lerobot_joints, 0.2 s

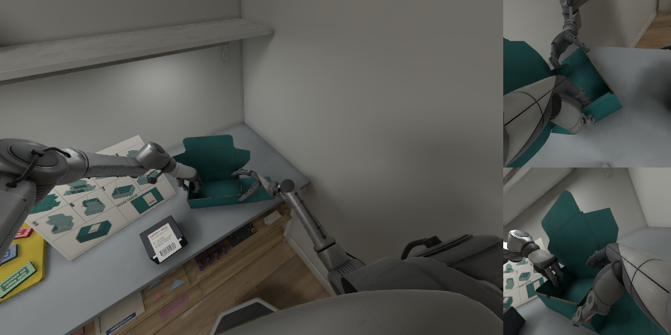R joints 4 12 -4 97 79 -43 1, 601 -117 73, 12 93 -35, 98 -4 22, 100, tips 9 -9 133, 25 107 135, 9 107 135, -3 113 128. L joints 81 28 -129 55 -6 41 72, 665 80 50, 2 10 -99, 16 98 11, 7, tips 17 -43 134, 25 -66 134, 6 -67 134, -11 -47 60. Torso joints 824. Base. Head -19 48. Camera 126 -24 722, 64 -22 -74, -32 -95 0
{"right_j1.pos": 4.3, "right_j2.pos": 12.4, "right_j3.pos": -4.4, "right_j4.pos": 96.6, "right_j5.pos": 79.2, "right_j6.pos": -43.3, "right_j7.pos": 1.0, "right_grip.pos": 96, "right_thumb_x.pos": 9.0, "right_thumb_y.pos": -8.7, "right_thumb_z.pos": 132.9, "right_index_x.pos": 24.8, "right_index_y.pos": 106.7, "right_index_z.pos": 135.5, "right_middle_x.pos": 9.5, "right_middle_y.pos": 107.4, "right_middle_z.pos": 135.4, "right_ring_x.pos": -3.1, "right_ring_y.pos": 113.2, "right_ring_z.pos": 128.2, "left_j1.pos": 80.8, "left_j2.pos": 28.2, "left_j3.pos": -129.0, "left_j4.pos": 55.4, "left_j5.pos": -5.6, "left_j6.pos": 41.1, "left_j7.pos": 72.2, "left_grip.pos": 7, "left_thumb_x.pos": 17.3, "left_thumb_y.pos": -42.5, "left_thumb_z.pos": 133.5, "left_index_x.pos": 25.3, "left_index_y.pos": -65.7, "left_index_z.pos": 134.2, "left_middle_x.pos": 6.3, "left_middle_y.pos": -66.5, "left_middle_z.pos": 134.5, "left_ring_x.pos": -11.1, "left_ring_y.pos": -46.5, "left_ring_z.pos": 60.1, "t1.pos": 824.1, "forward.pos": 0.0, "left.pos": 0.0, "turn_left.pos": 0.0, "pan.pos": -18.7, "tilt.pos": 47.6}

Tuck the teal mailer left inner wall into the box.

{"right_j1.pos": 4.6, "right_j2.pos": 12.5, "right_j3.pos": -4.7, "right_j4.pos": 96.1, "right_j5.pos": 77.9, "right_j6.pos": -44.1, "right_j7.pos": 5.2, "right_grip.pos": 93, "right_thumb_x.pos": 9.2, "right_thumb_y.pos": -5.0, "right_thumb_z.pos": 134.3, "right_index_x.pos": 24.7, "right_index_y.pos": 106.7, "right_index_z.pos": 135.4, "right_middle_x.pos": 6.8, "right_middle_y.pos": 107.9, "right_middle_z.pos": 135.5, "right_ring_x.pos": -11.4, "right_ring_y.pos": 102.4, "right_ring_z.pos": 131.6, "left_j1.pos": 80.8, "left_j2.pos": 27.9, "left_j3.pos": -129.1, "left_j4.pos": 55.2, "left_j5.pos": -5.4, "left_j6.pos": 41.2, "left_j7.pos": 72.4, "left_grip.pos": 0, "left_thumb_x.pos": 17.3, "left_thumb_y.pos": -64.5, "left_thumb_z.pos": 124.5, "left_index_x.pos": 24.3, "left_index_y.pos": -57.7, "left_index_z.pos": 132.2, "left_middle_x.pos": 6.3, "left_middle_y.pos": -55.5, "left_middle_z.pos": 130.5, "left_ring_x.pos": -11.1, "left_ring_y.pos": -45.7, "left_ring_z.pos": 60.8, "t1.pos": 823.3, "forward.pos": 0.0, "left.pos": 0.0, "turn_left.pos": 0.0, "pan.pos": -18.7, "tilt.pos": 47.6}
